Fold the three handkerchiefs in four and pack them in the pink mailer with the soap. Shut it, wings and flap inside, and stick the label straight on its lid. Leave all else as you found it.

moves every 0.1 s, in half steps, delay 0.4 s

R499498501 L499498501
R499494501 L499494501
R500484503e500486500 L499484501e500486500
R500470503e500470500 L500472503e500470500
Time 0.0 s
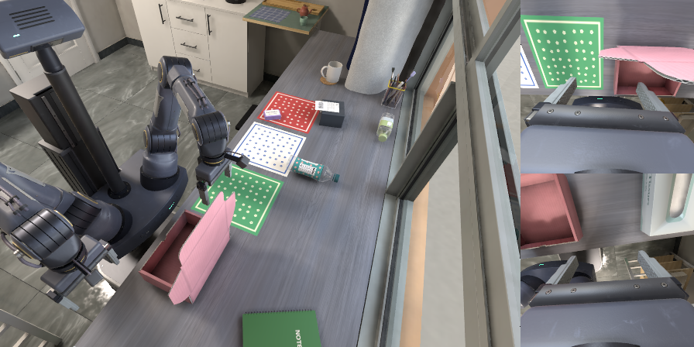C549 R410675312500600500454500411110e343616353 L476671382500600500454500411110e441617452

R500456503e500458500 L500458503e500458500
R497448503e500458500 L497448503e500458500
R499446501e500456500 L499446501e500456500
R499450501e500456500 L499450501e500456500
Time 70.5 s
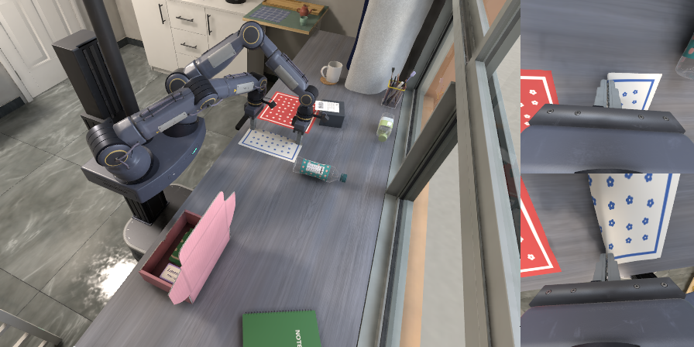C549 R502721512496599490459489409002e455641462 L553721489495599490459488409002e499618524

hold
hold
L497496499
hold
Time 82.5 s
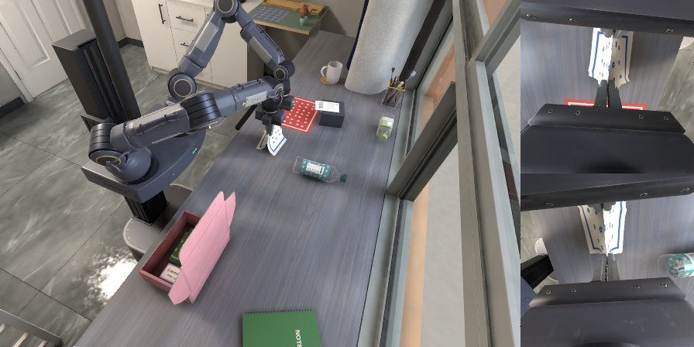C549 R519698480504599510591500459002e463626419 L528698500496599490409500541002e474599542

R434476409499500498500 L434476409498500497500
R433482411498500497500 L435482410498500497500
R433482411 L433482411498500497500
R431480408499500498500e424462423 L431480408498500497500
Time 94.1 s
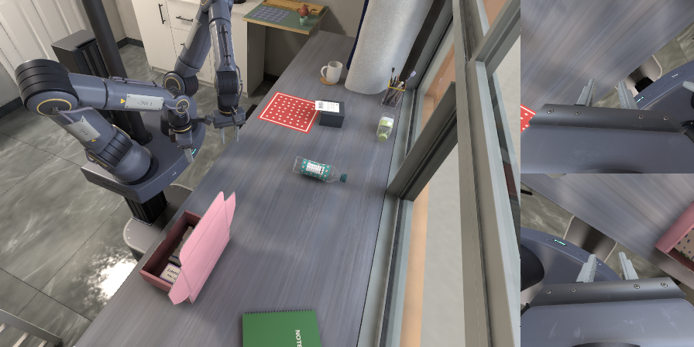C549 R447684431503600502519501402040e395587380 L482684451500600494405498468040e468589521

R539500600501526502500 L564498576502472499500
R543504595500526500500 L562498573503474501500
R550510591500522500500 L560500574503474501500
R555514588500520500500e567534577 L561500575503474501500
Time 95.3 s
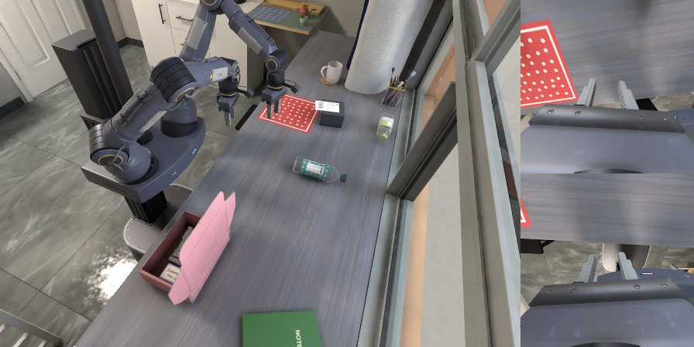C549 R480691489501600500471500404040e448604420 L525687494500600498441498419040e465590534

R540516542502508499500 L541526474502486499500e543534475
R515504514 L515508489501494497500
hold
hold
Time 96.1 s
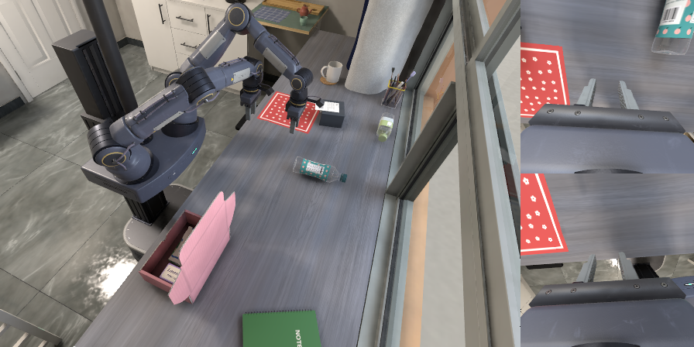C549 R499699507500600500460500408040e457623443 L545699487500600499460499408040e487604526

hold
hold
hold
B500503500
B500512500
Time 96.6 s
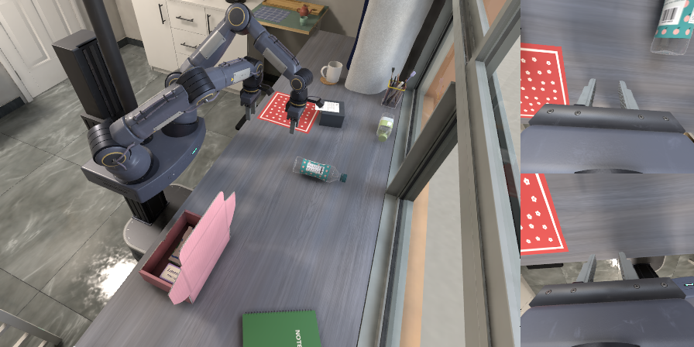C549 R499699507500600500460500408040e457622443 L545699486500600499460499408040e487604526

B500525500
R499500503 L499500503 B499538500
B499548499
B499556499
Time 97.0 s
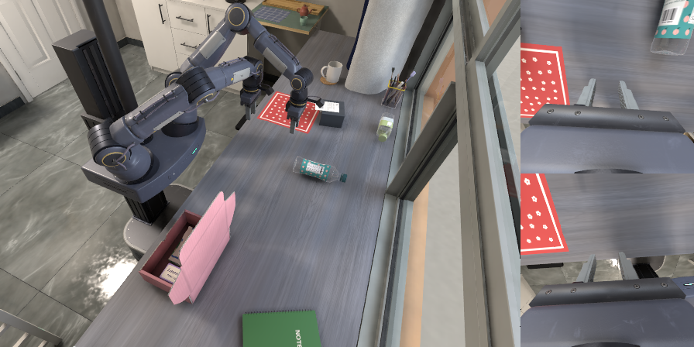C549 R499699508500600500460500408040e457622443 L546699487500600499460500408040e487604526

B499562499
B499564500
B499564500
B499561500
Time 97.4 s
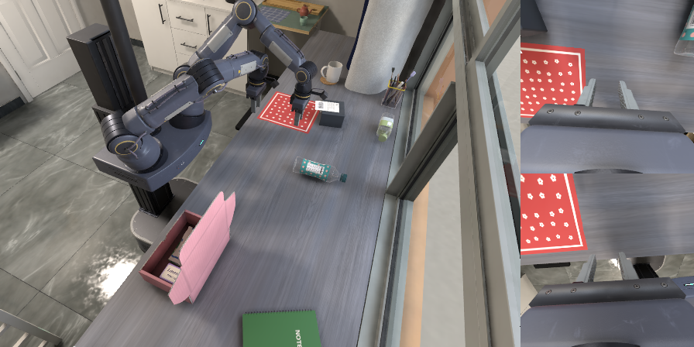C549 R506699523500600500460500408040e462622457 L552699502500600499460500409040e493604539

B499554499
B500547499
B500535500
B500522500
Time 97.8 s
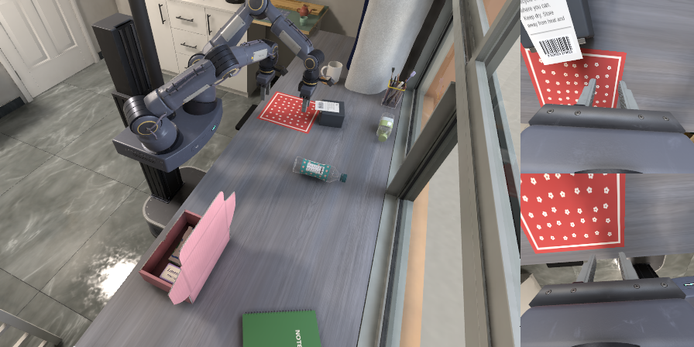C549 R517699548500600500460500409040e473622481 L563699528500600499460499409040e504604564

B499509500
hold
hold
hold
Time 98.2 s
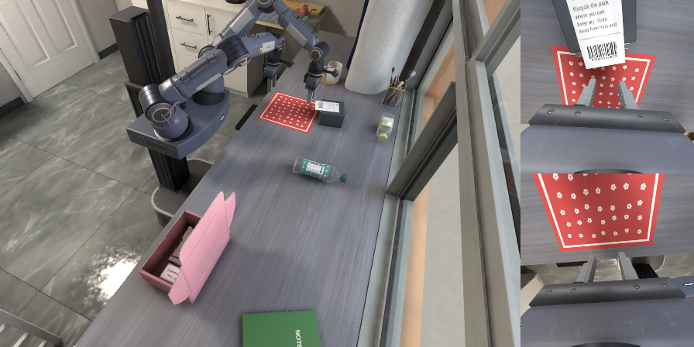C549 R524699564500600500459500409040e481622499 L570699543500600499459499409040e512604582

hold
hold
hold
hold
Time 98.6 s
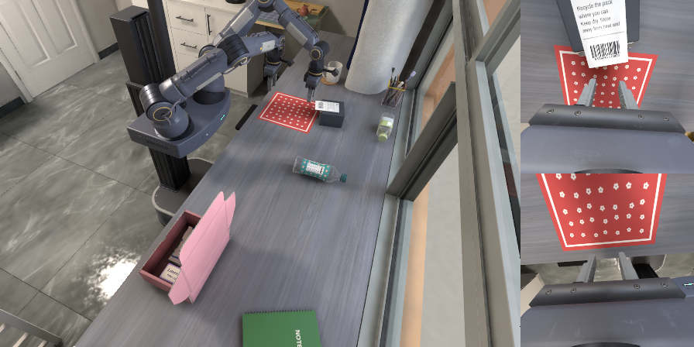C549 R524698565500600500459500409040e482622501 L570699544500600499459500409040e513604584

R497528499 L497528499
R497560499 L497558499
R499576498 L497574502
R499574498 L496572500502500499500
R499568498 L496566500
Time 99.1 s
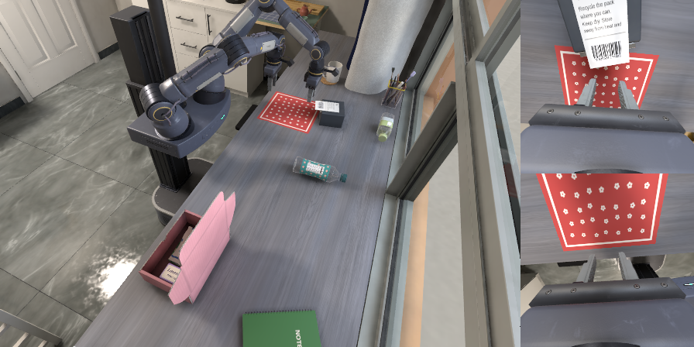C549 R524699565500600500460500409040e482622501 L571699545500600499459499409040e513604584

R496562498 L497560499
R496548498 L498548501
R497530499 L497530499500500500500
R498514501 L497514499
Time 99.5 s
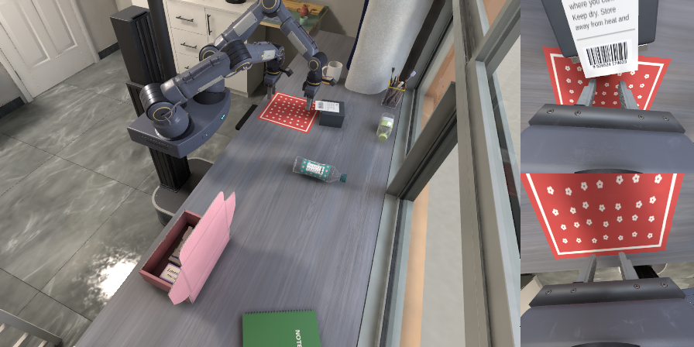C549 R524711565500600500459500409040e484628503 L570711545500600499459500409040e518610583

hold
R497504499
hold
R497504499500500500490 L497504499500500500490
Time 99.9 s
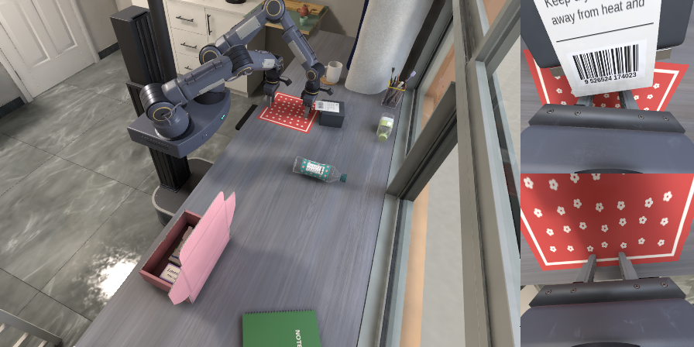C549 R524724565500600500460500409040e486633504 L570724545500600500459500409040e522615581

R497504499500500500490 L497504499500500500490
R497504499500500500490 L497504499500500500490
L497504499500500500490
R497504499500500500490 L496504500500500500490
R497504499500500500490 L496504500500500500490
R497504499500500500490 L496504500501500502490
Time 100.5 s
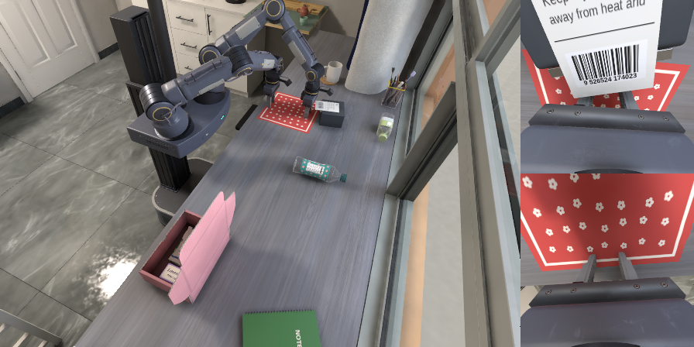C549 R524724565500600500459500409040e486633505 L570724545500600500459500409040e522615581

R496504498500500500490 L496504500501500502490
R496504498500500500492 L496504500500500500490
R496504498500500500495 L496504500500500500490
hold
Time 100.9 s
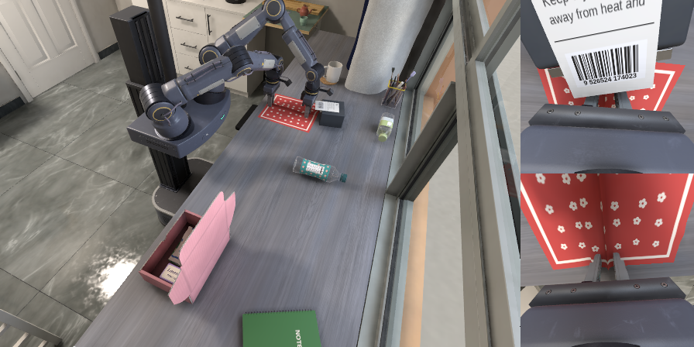C549 R524724565500600500459500409021e486633505 L570724545501600500459500409021e522615581

L497504499500500500494
hold
L495504499501500502503
hold
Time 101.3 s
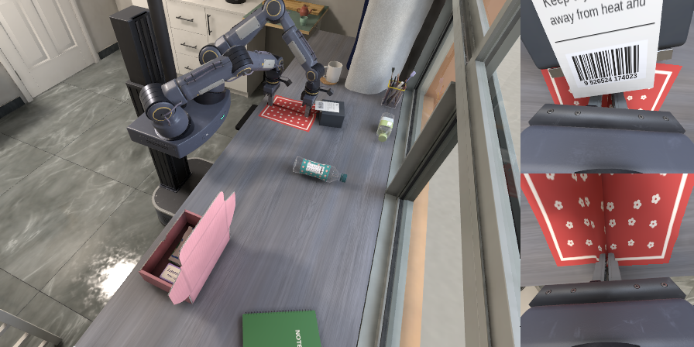C549 R525724565500600500459500409003e486633504 L570724545501600500459500409012e522615581

hold
hold
hold
hold
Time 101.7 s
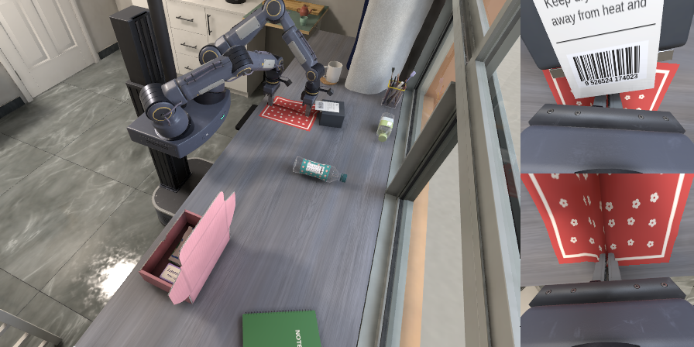C549 R525723565500600500459500409003e486633504 L571724545501600500459501409003e522615581

R496504500500500500495 L495504499498500501495
hold
hold
hold
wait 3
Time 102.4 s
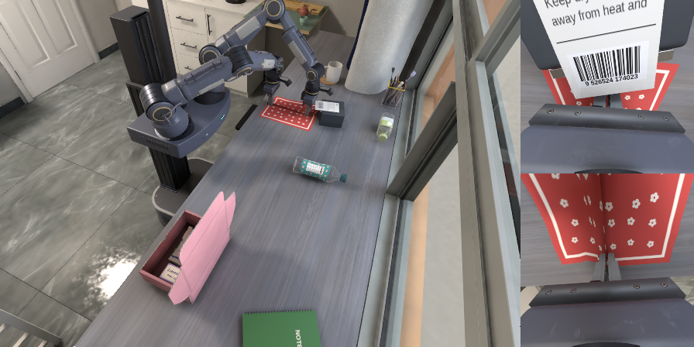C549 R525723565501600500459500409003e486633504 L571724545500600500459500409003e522615581

hold
R490496499 L488496500
R484488500499498503500e500496493 L481488499
R479480500 L478480499
R478474501 L475474496501500502500
R477472500 L475470496
R477470497 L474470494
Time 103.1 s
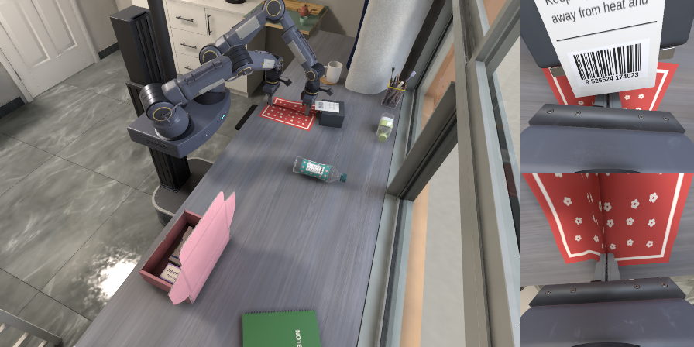C549 R524723565500600500459500409002e486633504 L570723545500600500459500409001e522614581

R476470495 L473468493
R476472495 L473470493
R483482498 L483478494
hold
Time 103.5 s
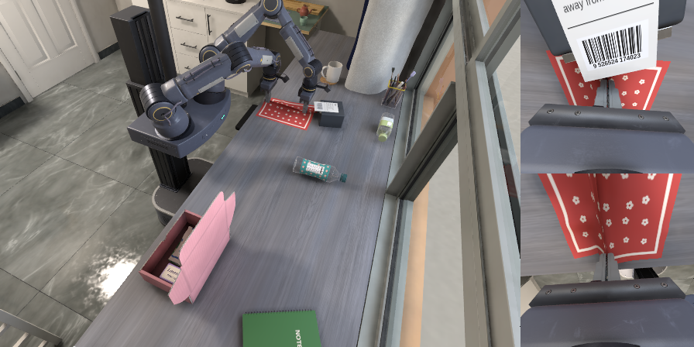C549 R520719565500600500460500408002e485629503 L566719545500600501460501409001e518610582

hold
hold
hold
hold
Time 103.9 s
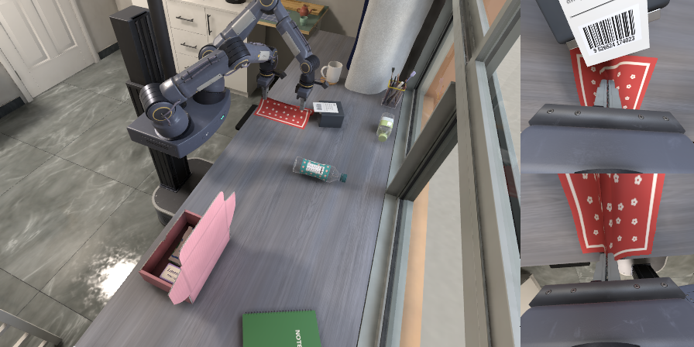C549 R516714565499600500460500408002e483624501 L562714544500600500459500409001e515606582

R490464483 L491464484e487488505
R484430468 L483428471
R481412458 L478410462
R480416456500500500500e477448448 L478414457
R475426445e476448438 L474426446499500498500
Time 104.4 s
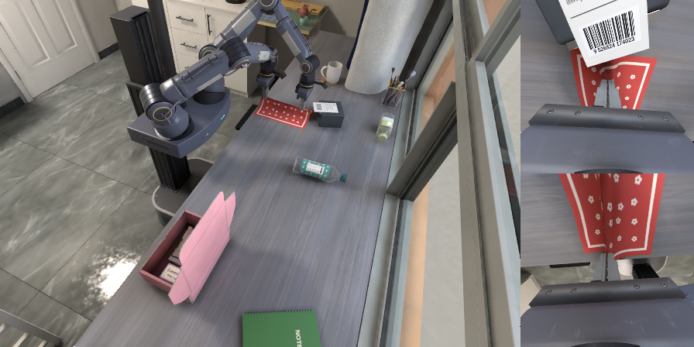C549 R516713565499600500460499408002e483624501 L562713544499600500459500409001e515606582

R468442428e471448429 L467442431
R461464412e468450419 L457464414500500500500
R455482401500500500500e463456415 L453482402
R453494398e458460416 L452494396
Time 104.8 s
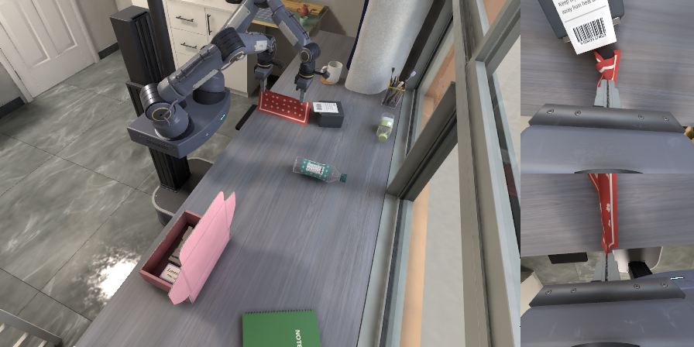C549 R513698557500600500460500408002e479613492 L559698537500600500460500409001e508600582

R453496398e453466419 L453496398
R452498396e447468420 L452496396
R452498396e441470421 L452496396
R452496396e435474427 L452496396
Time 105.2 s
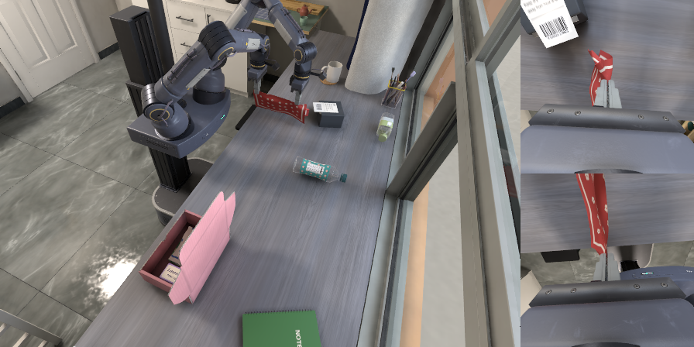C549 R505689537500600501460501408002e471602475 L550689517500600500459500409001e507597575

R454496404e434478437 L455498406
R470498439e456488460 L470498439
hold
hold
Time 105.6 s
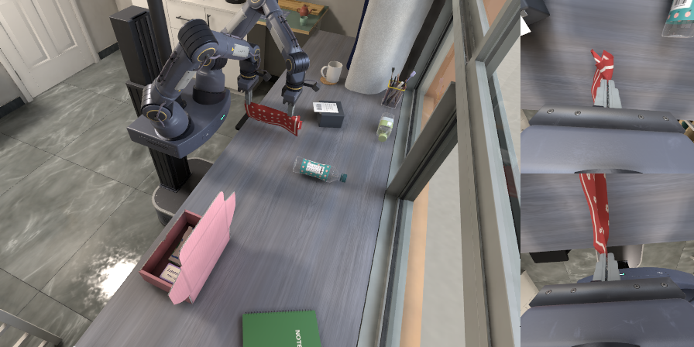C549 R496689518500600501460501408002e460595458 L541689498500600500459500409001e509599562

L499498503
hold
hold
hold
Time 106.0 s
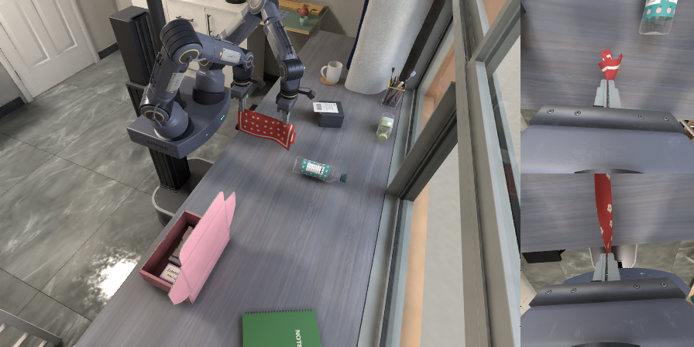C549 R490689505500600501460501408002e450592449 L535689485500600500459500409001e509601553

hold
hold
hold
hold
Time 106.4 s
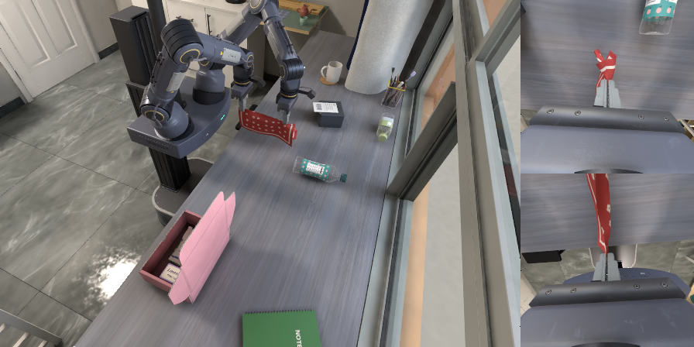C549 R490689505500600500460500408002e451592449 L535688485500600500459500409001e509601553

hold
hold
hold
hold
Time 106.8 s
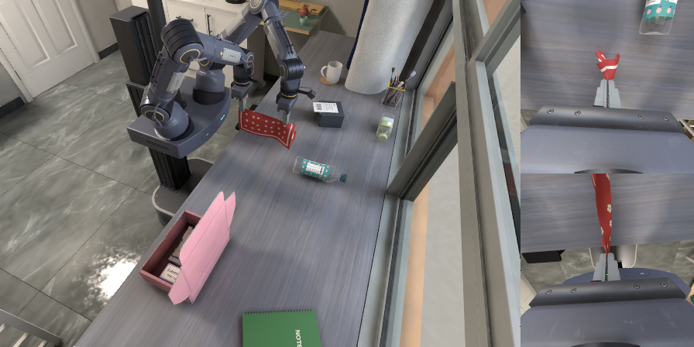C549 R490689505500600500460500408002e451592449 L535688485500600500459500409001e509601553

hold
hold
hold
R503516510496502500500 L504516511497500502500
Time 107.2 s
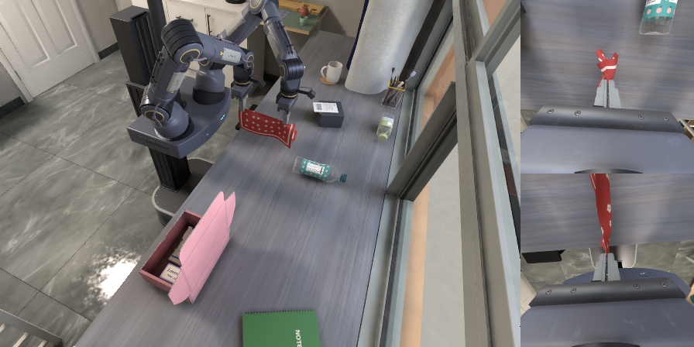C549 R490689505500600500460500408002e451592449 L535688485500600500459500409001e509601553

R508534523494502501500 L510534522495500503500
R514542533492500502500 L516544532493500504500
R516540537494500501500 L515542535495500503500
R517542541494500501500 L517542541494500501500
R516542544495500503500 L518542543494500501500
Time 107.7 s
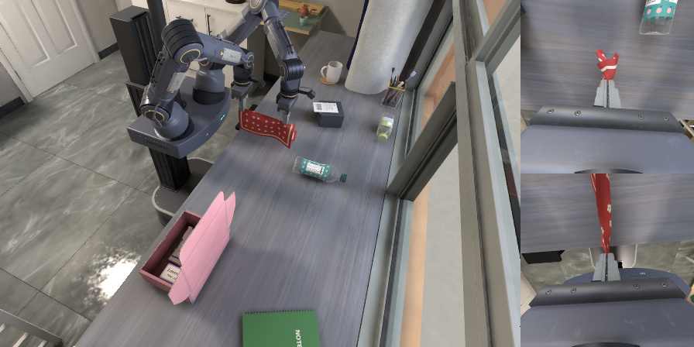C549 R490690505500600499459499409002e452592450 L535690485500600499459499409001e510601554

R519542545495500503500 L519542545494500501500
R519542545496500500500 L519542545495500503500
R518542543496500500500 L516542544495500503500
R518542543494500501500e541542548 L516542544495500503500
